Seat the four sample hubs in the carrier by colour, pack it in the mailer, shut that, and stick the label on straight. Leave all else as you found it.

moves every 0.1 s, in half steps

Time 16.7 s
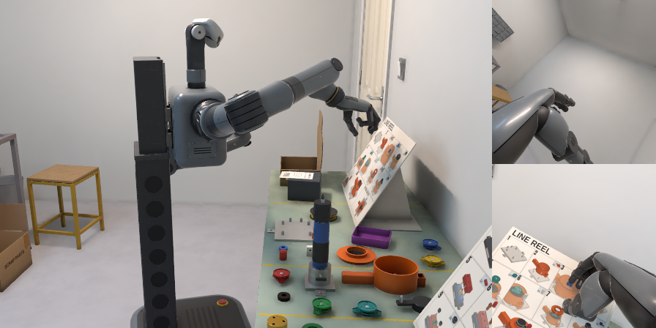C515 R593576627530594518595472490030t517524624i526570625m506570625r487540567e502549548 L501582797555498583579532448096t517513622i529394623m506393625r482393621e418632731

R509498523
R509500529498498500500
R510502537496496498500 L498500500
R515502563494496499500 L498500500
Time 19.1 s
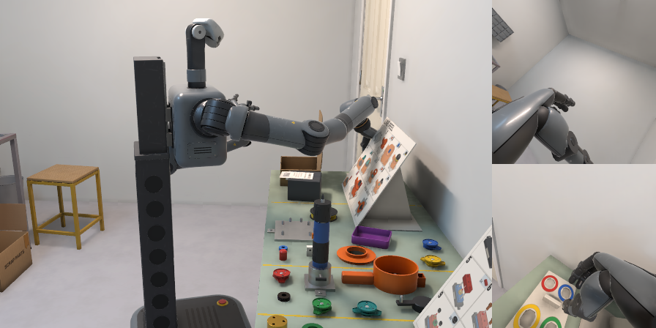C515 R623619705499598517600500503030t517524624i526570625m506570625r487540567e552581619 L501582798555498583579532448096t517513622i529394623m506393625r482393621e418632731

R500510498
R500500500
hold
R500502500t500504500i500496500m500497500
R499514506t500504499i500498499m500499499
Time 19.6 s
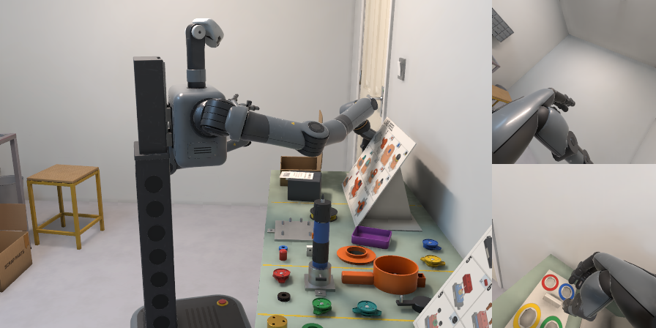C515 R623620705500598518600500502026t517525624i525568625m506569625r487540567e552582619 L501582798555498583579532448096t517513622i529394623m506393625r482393621e418632731

R496530515t500512497i500494498m500495498r500500498
R496540521t499500500i500499500m500499500r500499500
R496542521t500507499i500496500m500496500r500500499
R496540519t502514496i499492498m500493498r500500497
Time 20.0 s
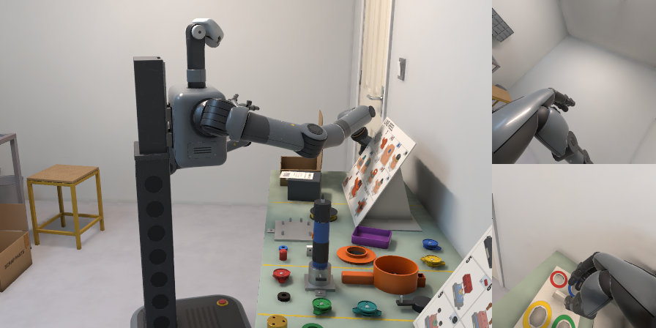C515 R622629710499598517600500503016t517532622i525564624m506565624r487540566e551584622 L501582798555498583579532448096t517513622i529394623m506393625r482393621e418632731

R497536510t500498501i500500501m500500501r500500501e496516515
R499530506i500503501m500502501r500500502e495516509
R500526500m500503502e494518505
R500516500e496510502
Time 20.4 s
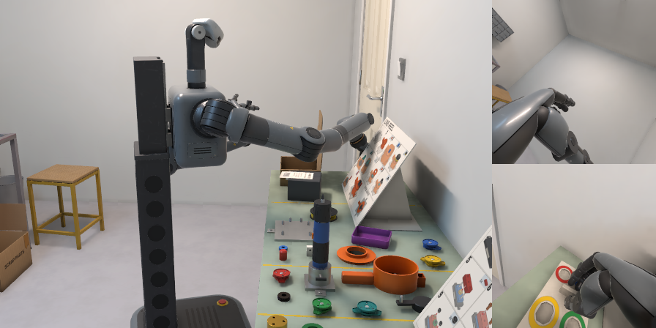C515 R622635711499598517600500502019t517529624i525565625m506565625r487540567e550588624 L501582798555498583579532448096t517513622i529394623m506393625r482393621e418632731

hold
hold
Rt500504500i500497500m500497500
Rt500506500i500495500m500495500
Rt500506500m500494500
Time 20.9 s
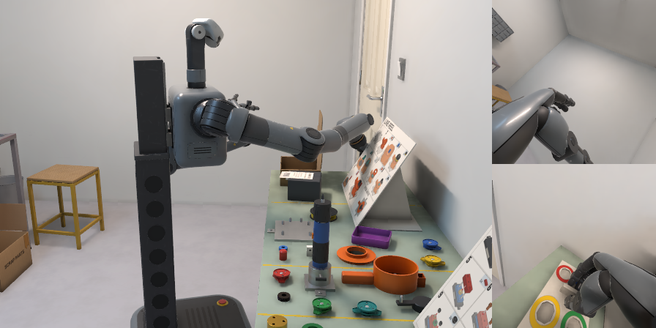C515 R622635711499598518600500502014t517532624i525562625m506563625r487540567e550588624 L501582798555498583579532448096t517513622i529394623m506393625r482393621e418632731

Rt500505500i500495500m500494500
Rt500505500i500495500m500494500
Rt500505500i500495500m500494500
Rt500500499m500500499
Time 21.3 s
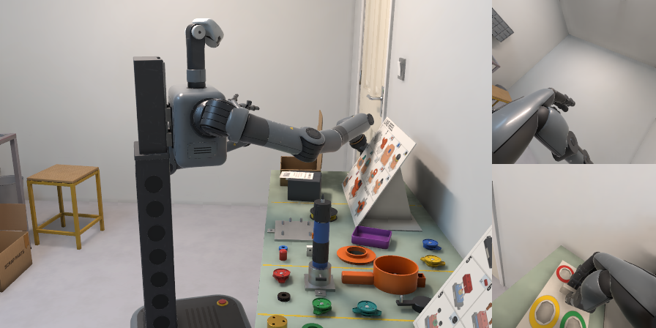C515 R622635711500598518600500502005t517536624i524557625m506557626r487540567e550588624 L501582798555498583579532448096t517513622i529394623m506393625r482393621e418632731

Rt501511496i500495498m500495497r500500499
Rt502521492i499491496m500491495r500500497
Rt504528489i499488495m500487494
Rt504526489i499488495r500500497
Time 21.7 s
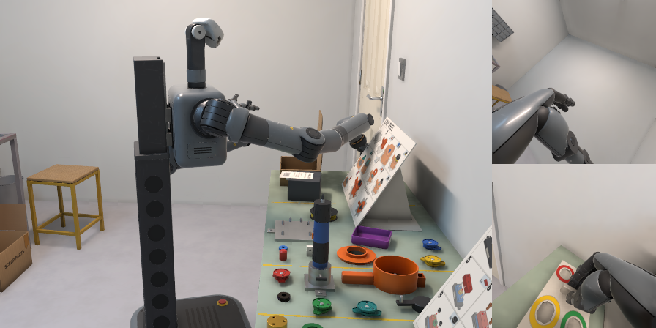C515 R622635711500598518600500502002t516537623i524556625m506556625r487540564e550588624 L501582798555498583579532448096t517513622i529394623m506393625r482393621e418632731

Rr500500497
Rr500500497
Rr500500497
hold
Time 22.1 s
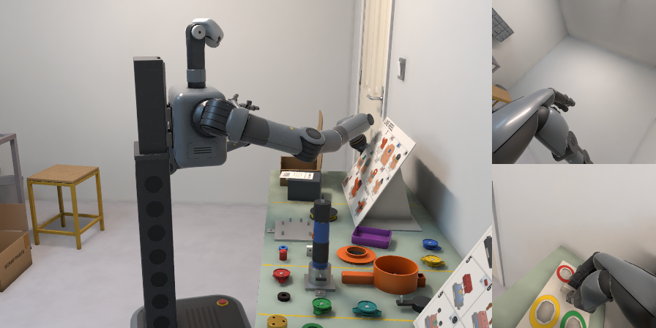C515 R622635711500598518600500502002t516538623i524556625m506556625r487540561e550588624 L501582798555498583579532448096t517513622i529394623m506393625r482393621e418632731

R500496500r500501497
R500476500
R500452500500502500500
R494428503502508500500r500501498
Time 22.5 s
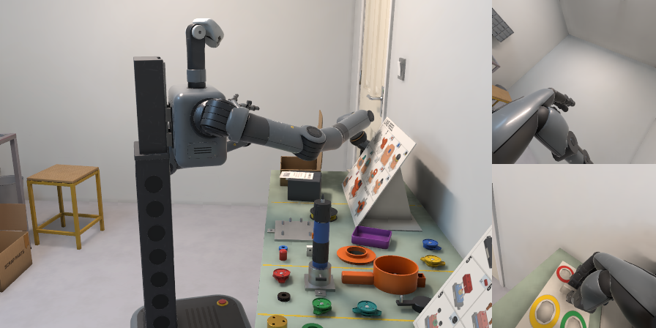C515 R622630711500598518600500502002t516538623i524557625m506556625r487541558e551586624 L501582798555498583579532448096t517513622i529394623m506393625r482393621e418632731

R488414505502514500500
R483400506504520498500
R477392511504528498500e505460513
R473388513506532499500e506444521
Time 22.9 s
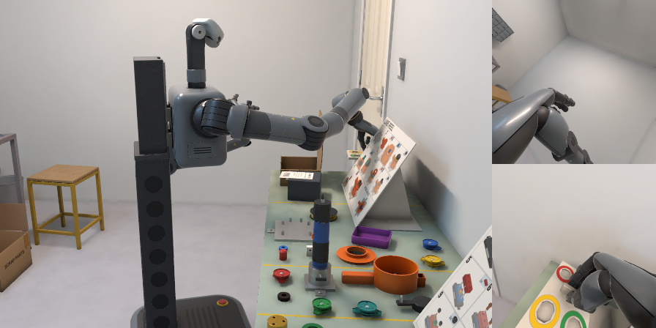C515 R618610712504598520599499487002t516538623i524557625m506556625r487542556e553578625 L501582798555498583579532448096t517513622i529394623m506393625r482393621e418632731

R471390513506532499500e505432526
R473388507506532497500e502428522
R470390501506534497500e498418520
R466396482504538498500e497410508
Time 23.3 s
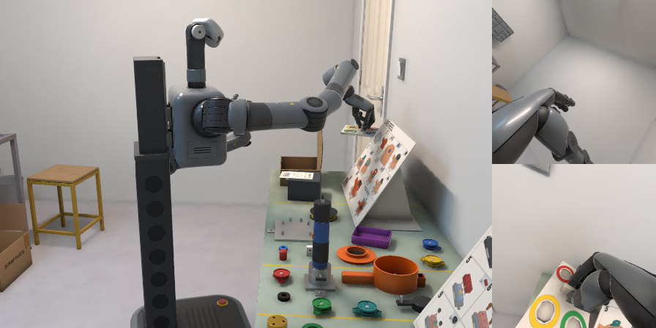C515 R612586714511597524593499464002t516538623i524557625m506556625r487542556e553562629 L501582798555498583579532448096t517513622i529394623m506393625r482393621e418632731

R460404460504542496500e495406490
R457430432497544494500e493418469
R456456410491544493500e489424455
R459478398489540493500e488432443 L502498498
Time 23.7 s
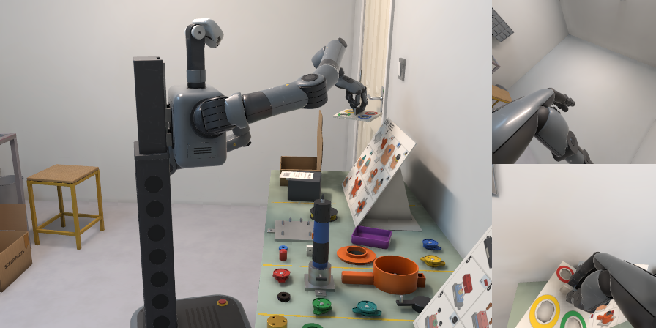C515 R604571701522596518577494436002t516538623i524557625m506556625r487542556e552544623 L501582798555498583579532448096t517513622i529394623m506393625r482393621e418632731

R460494394489538495500e485442437
R462502393489536495500e479442440
R461506396489536495500e474442444
R457510398489536495500e470448449 L498500500
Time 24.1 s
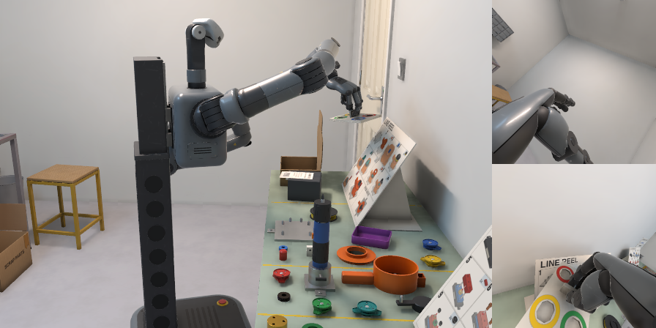C515 R596570678531595504556486418002t516538623i524557625m506556625r487542556e547532610 L502582797555498583579532448096t517513622i529394623m506393625r482393621e418632731

R451518401490538497500e467448455
R444528405494538499500e465452459
R438538412498538502500e470462461
R433550423505538506500e472472465
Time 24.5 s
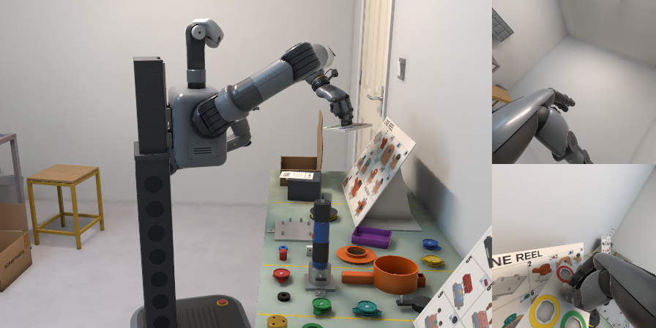C515 R584575658532594492531481407002t516538623i524557625m506556625r487542556e540522601 L501582798555498583579532448096t517513622i529394623m506393625r482393621e418632731

R428558431507538507500e473474471
R425564440509538507500e473474477
R424566446509536507500e474474483
R422568446509536507500e480486480
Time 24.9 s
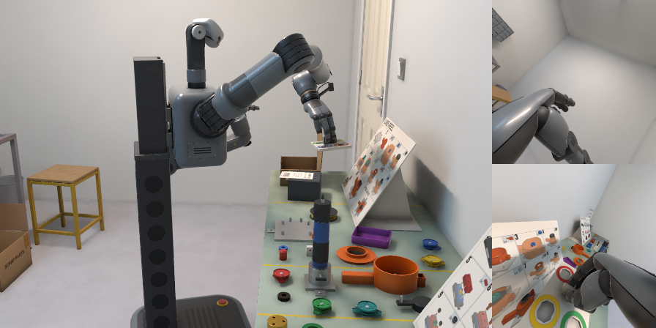C515 R568588644527596490505488401002t516538623i524557625m506556625r487542556e534516596 L501582798555498583579532448096t517513622i529394623m506393625r482393621e418632731

R422568446509536507500e493506469
R424570446511536507500e500522460
R424570446511536507500e499528456
R422568448509536507500i499486494r500501500
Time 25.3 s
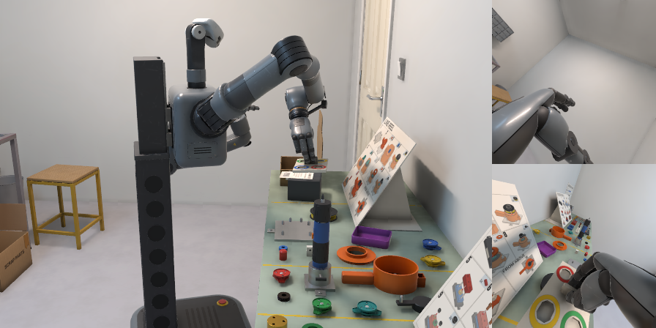C515 R554601634522597491482495402002t516538623i524557625m506556625r487542556e533519588 L501582798555498583579532448096t517513622i529394623m506393625r482393621e418632731

R424566450509534505500
R439568458509528505500
R456570468506522503500
R478564484
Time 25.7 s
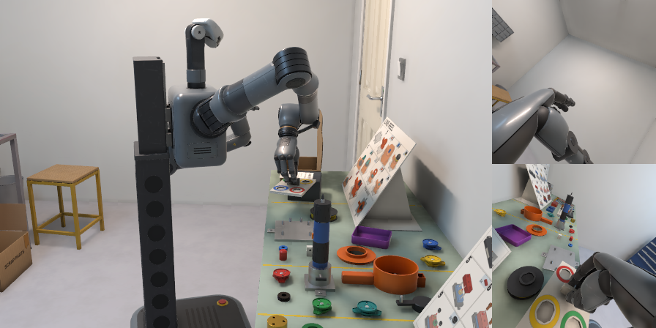C515 R538618624517598493459500409002t516538623i524557625m506556625r486543556e533526580 L501582797555498583579532448096t517513622i529394623m506393625r482393621e418632731

R492554497
R498532502500500502500
hold
R500500498
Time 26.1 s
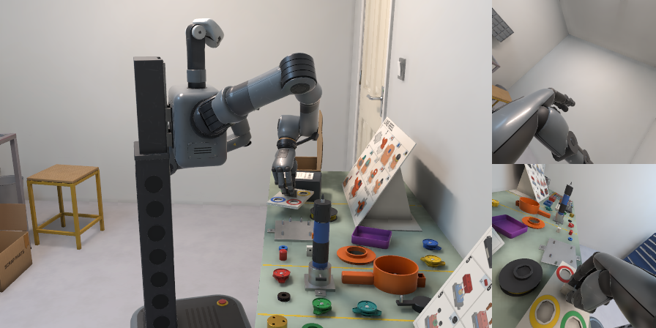C515 R537625623516598493458500409002t516538623i524557625m506556625r486543556e537529582 L501582798555498583579532448096t517513622i529394623m506393625r482393621e418632731

hold
hold
hold
R502518502
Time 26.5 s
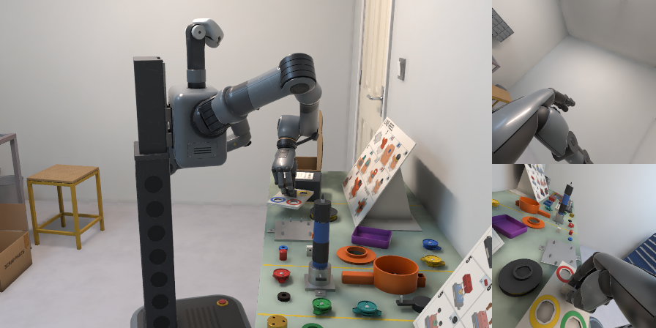C515 R537625623516599493458500409002t516538623i524557625m506556625r486543556e536529582 L501582798555498583579532448096t517513622i529394623m506393625r482393621e418632731

R502536500500498500500
R504542500
R502534500500498500500
R500526502
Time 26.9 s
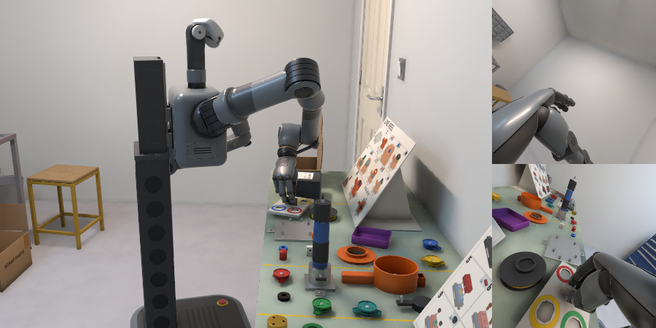C515 R538633623516599493459500409002t516538623i524557625m506556625r486543556e540533585 L501582798555498583579532448096t517513622i529394623m506393625r482393621e418632731

R500518500
R500510500
hold
hold
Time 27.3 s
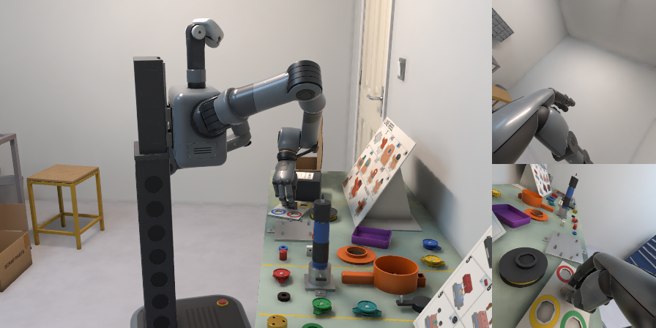C515 R538636623516599493459500409002t516538623i524557625m506556625r486543556e542534586 L501582798555498583579532448096t517513622i529394623m506393625r482393621e418632731

hold
R500500500t502513496i499493498m500493497
Rt500499500i500499500m500499500
Ri500501500m500501500
Rt500499500i500502500m500502500
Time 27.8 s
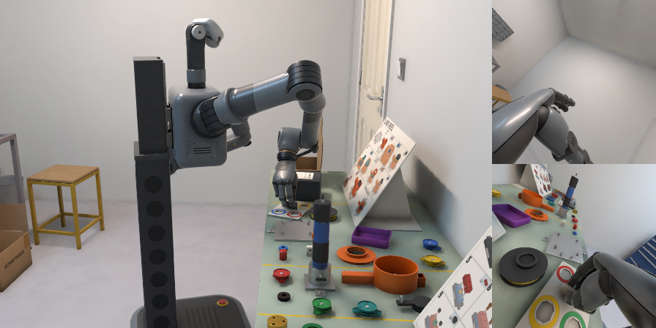C515 R538636623516599493459500409006t516535624i524558625m506557625r486543556e542534586 L501582798555498583579532448096t517513622i529394623m506393625r482393621e418632731

Rt500499500i500502500m500503500
Rt500498500i500503500m500503500
Rt500492500i501508500m500508500r500499504
Rt500492500r500499505
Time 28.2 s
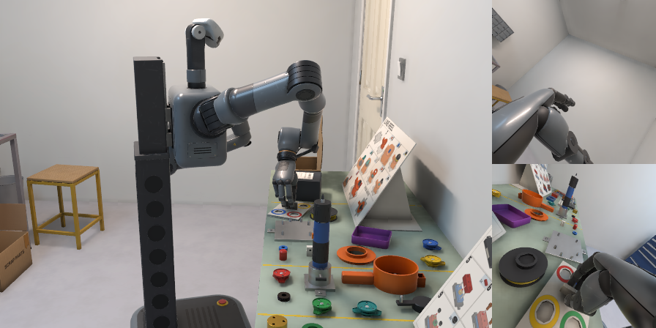C515 R538636623516599493459500409017t516531624i525564625m506564625r487542558e542534586 L501582798555498583579532448096t517513622i529394623m506393625r482393621e418632731

Rr500499505
Rr500499505
Rr500499505
Rr500499504
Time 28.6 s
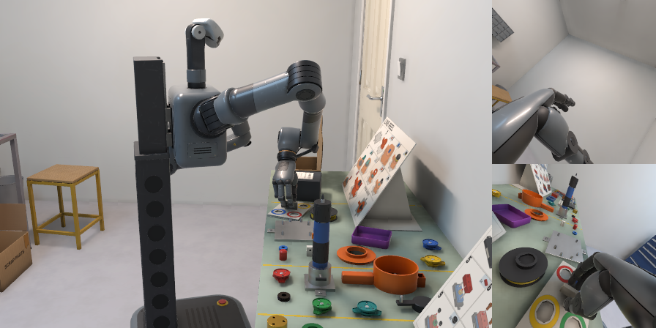C515 R538636623516599493459500409024t516527624i525567625m506567625r487541565e542534586 L501582798555498583579532448096t517513622i529394623m506393625r482393621e418632731

hold
hold
R500488500
R500466500
R502448500500496500500t501496500i500504500m500505500
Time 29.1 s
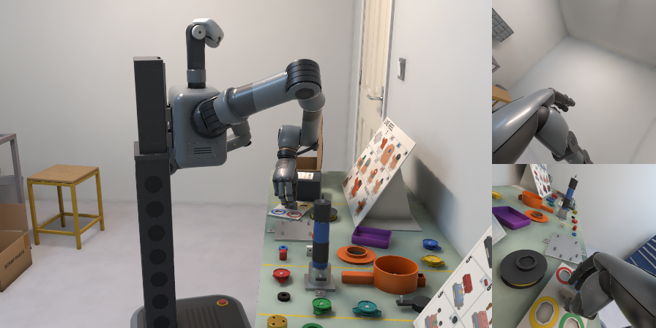C515 R538632623516598493459500409024t516527624i525567625m506567625r487540566e540533585 L501582798555498583579532448096t517513622i529394623m506393625r482393621e418632731

R504438498498486498500t501490500i501510500m500510500
R512432495498472496500t500485500i501515500m500515500
R519428492496456496500
R523428489493446495500m500507499
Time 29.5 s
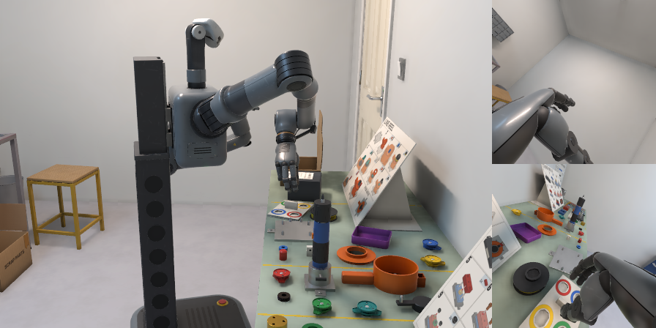C515 R541618622519598495478499402051t517513624i527581625m506581625r487540566e532526578 L501582798555498583579532448096t517513622i529394623m506393625r482393621e418632731

R525428489493442495500
R523434489493446495500e441484452
R519448490495456494500e445494456
R512466495496472496500
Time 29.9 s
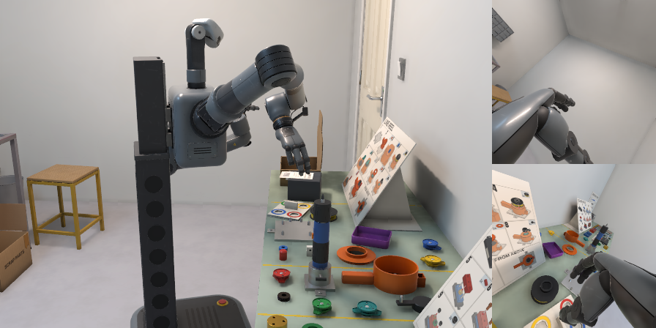C515 R546604620524597500517495402055t516511624i527583625m506583624r487540566e520523568 L501582797555498583579532448096t517513622i529394623m506393625r482393621e418632731

hold
hold
hold
R500500500
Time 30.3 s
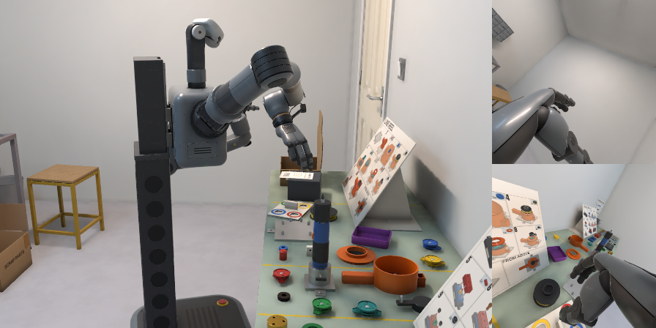C515 R546602620524597499522494403055t516511624i527583625m506583624r487540566e518523567 L501582798555498583579532448096t517513622i529394623m506393625r482393621e418632731

B498500501
B491500505
B481500511
B470500518
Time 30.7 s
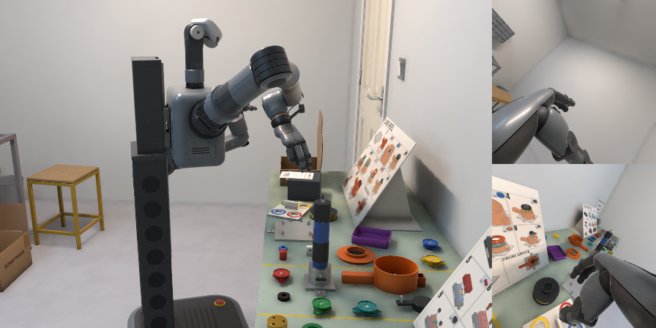C515 R544603621524597500523494403055t516511624i527583625m506583624r487540566e516523567 L497583798554498584580532450096t517513622i529394623m506393625r482393621e414632730

B461499524
L494498499 B453499529
B446498533
B440498535
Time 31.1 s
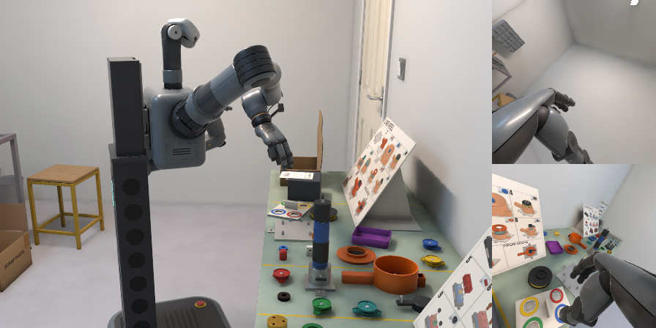C515 R528603624524597502531494405055t516511624i527583625m506583624r487540566e505523568 L466582796547498588584532456096t517513622i529394623m506393625r482393621e389632722

B435498539
R498498500 L496498498 B432498540
B430497542
B431497542
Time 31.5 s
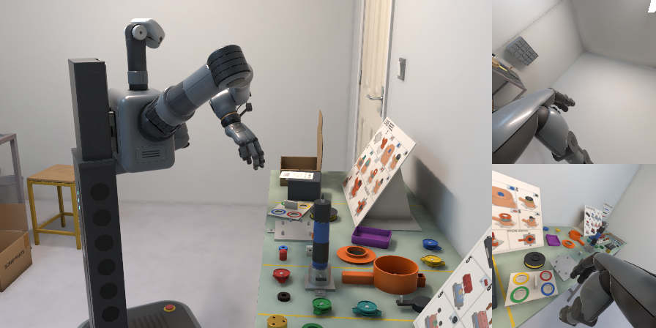C515 R504602626524597505542494410055t516511624i527583625m506583624r487540566e489523568 L421582789536498593589532467096t517513622i529394623m506393625r482393621e355632706

B433497540
L502500500 B436498537
B440498535
B446498532
